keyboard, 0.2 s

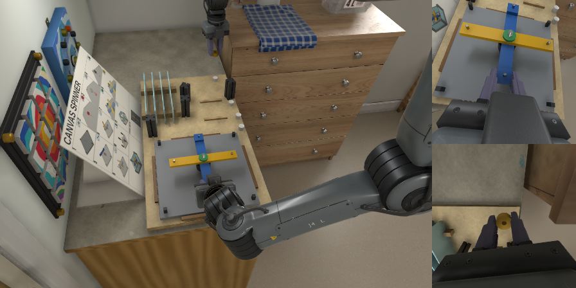R 21 646 1082, 0 100 0, 93 0 38, 28. L 9 684 463, -14 68 72, 98 0 19, 27. Base. Camera 1572, 3 74 67, 100 -4 0

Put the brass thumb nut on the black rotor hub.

R> a1 r11 s26 q5 x28 L> x27
